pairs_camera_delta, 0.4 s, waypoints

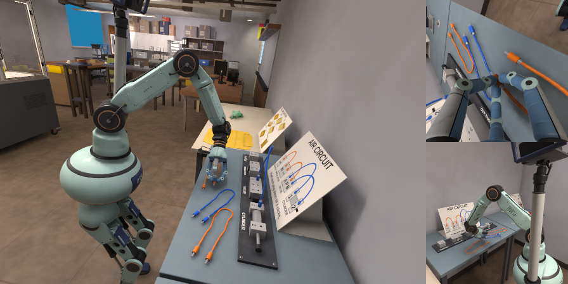R 10 170 920, -13 93 -33, 13 35 93, 8, tips 0 -9 144, 12 4 145, -12 5 145. Base. Camera 572, 10 -91 -41

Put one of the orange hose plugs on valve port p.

position x=-2 y=-12 z=-4 rotation rx=+11.2 ry=+13.3 rz=-5.4 grip=-8 thumb thumb_x=+0 thumb_y=+2 thumb_z=-1 index index_x=-11 index_y=-2 index_z=-5 middle middle_x=+11 middle_y=-2 middle_z=-5
